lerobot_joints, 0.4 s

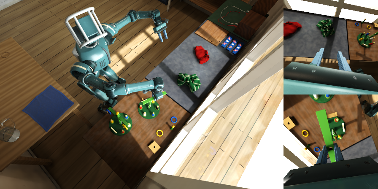R joints 111 19 -105 47 -71 98 161, 604 -201 275, 0 -1 -100, -71 70 -1, 21. L joints 80 68 -49 98 -87 80 -3, 531 335 328, 57 -35 -75, -52 -85 -1, 44. Torso joints 338. Base. Camera 621 -699 1322, -10 42 -90, 95 31 4
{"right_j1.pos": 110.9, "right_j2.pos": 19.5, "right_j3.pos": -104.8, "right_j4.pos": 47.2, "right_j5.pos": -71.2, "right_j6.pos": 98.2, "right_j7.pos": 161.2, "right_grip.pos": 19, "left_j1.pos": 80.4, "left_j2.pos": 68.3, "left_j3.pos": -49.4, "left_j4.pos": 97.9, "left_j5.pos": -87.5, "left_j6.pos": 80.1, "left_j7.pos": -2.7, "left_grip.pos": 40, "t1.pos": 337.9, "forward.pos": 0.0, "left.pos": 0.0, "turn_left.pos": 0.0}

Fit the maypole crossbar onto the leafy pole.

{"right_j1.pos": 110.7, "right_j2.pos": 19.8, "right_j3.pos": -104.8, "right_j4.pos": 47.9, "right_j5.pos": -71.3, "right_j6.pos": 97.8, "right_j7.pos": 161.3, "right_grip.pos": 0, "left_j1.pos": 80.4, "left_j2.pos": 68.3, "left_j3.pos": -49.4, "left_j4.pos": 97.9, "left_j5.pos": -87.5, "left_j6.pos": 80.1, "left_j7.pos": -2.7, "left_grip.pos": 40, "t1.pos": 337.9, "forward.pos": 0.1, "left.pos": 0.0, "turn_left.pos": 0.0}
